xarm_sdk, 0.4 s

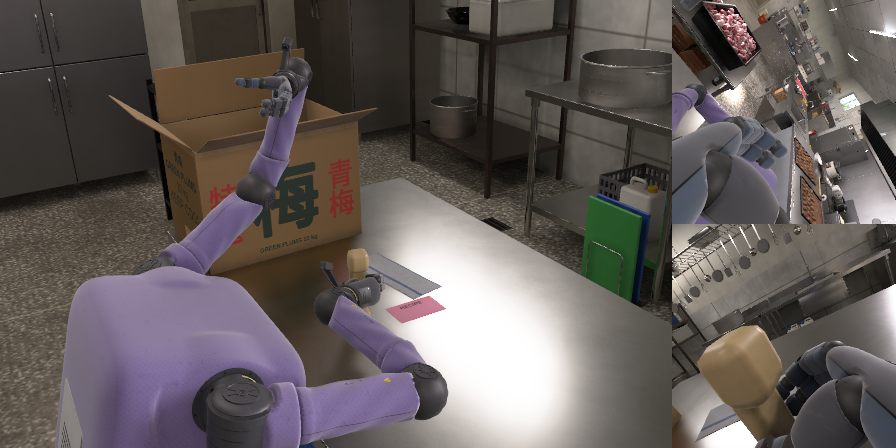R 550 138 118, 23 90 -37, 97 -25 -1, 32, tips 17 15 105, 26 62 106, 7 62 106. L 366 207 566, -97 -22 12, -16 92 36, 83, tips 17 11 104, 26 -92 107, 7 -92 107. Camera -111 -1134 901, 40 82 -40, 89 -45 -5
right.set_servo_cartesian([550.1, 138.1, 118.2, -179.1, -68.1, 74.4])
right.set_gripper_position(326)
right.move_thumb(17.0, 15.1, 105.5)
right.move_index(26.3, 62.3, 106.5)
right.move_middle(7.2, 62.4, 106.5)
left.set_servo_cartesian([365.5, 206.7, 566.3, 71.7, -67.7, -60.2])
left.set_gripper_position(850)
left.move_thumb(16.8, 10.8, 104.2)
left.move_index(26.3, -91.8, 106.6)
left.move_middle(7.2, -91.8, 106.6)

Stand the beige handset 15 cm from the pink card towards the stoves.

right.set_servo_cartesian([549.4, 138.5, 118.2, -179.1, -68.1, 74.4])
right.set_gripper_position(343)
right.move_thumb(16.9, 12.7, 105.5)
right.move_index(26.3, 64.4, 106.5)
right.move_middle(7.2, 64.5, 106.5)
left.set_servo_cartesian([365.0, 206.8, 566.6, 71.8, -67.6, -60.3])
